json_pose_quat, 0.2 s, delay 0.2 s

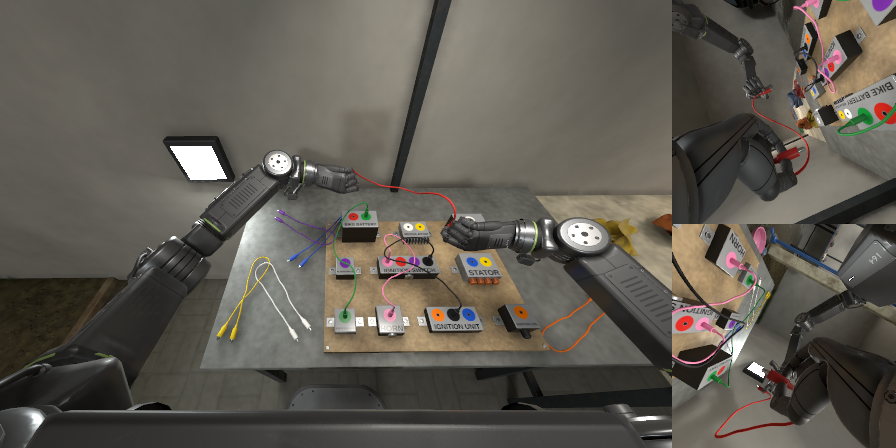R 449 -248 237, 82 50 -29, -52 85 0, 0, tips 15 30 90, 15 48 91, 5 37 53, -9 35 47, -18 35 42. L 611 -48 231, 65 -67 -36, 70 71 -7, 0, tips 14 -30 90, 15 -48 91, 6 -38 53, -9 -36 47, -18 -35 42. Base. Head 0 50. Camera 131 -2 623, 64 0 -77, 0 -100 0
{"right": {"position": [0.449, -0.248, 0.237], "rotation": [0.575, -0.219, 0.772, 0.161], "gripper": 0.000, "thumb": [0.015, 0.030, 0.090], "index": [0.015, 0.048, 0.091], "middle": [0.005, 0.037, 0.053], "ring": [-0.009, 0.035, 0.047], "little": [-0.018, 0.035, 0.042]}, "left": {"position": [0.611, -0.048, 0.231], "rotation": [0.512, 0.293, 0.770, -0.243], "gripper": 0.000, "thumb": [0.014, -0.030, 0.090], "index": [0.015, -0.048, 0.091], "middle": [0.006, -0.038, 0.053], "ring": [-0.009, -0.036, 0.047], "little": [-0.018, -0.035, 0.042]}, "base": [0.000, 0.000, 0.000], "head": [0.001, 0.873]}

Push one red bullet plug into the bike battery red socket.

{"right": {"thumb": [0.017, 0.045, 0.082], "index": [0.019, 0.033, 0.083]}, "left": {"position": [0.614, -0.065, 0.152], "rotation": [0.509, 0.299, 0.769, -0.246], "thumb": [0.016, -0.044, 0.082], "index": [0.018, -0.033, 0.080], "ring": [-0.009, -0.035, 0.047], "little": [-0.018, -0.034, 0.043]}, "head": [-0.002, 0.874]}
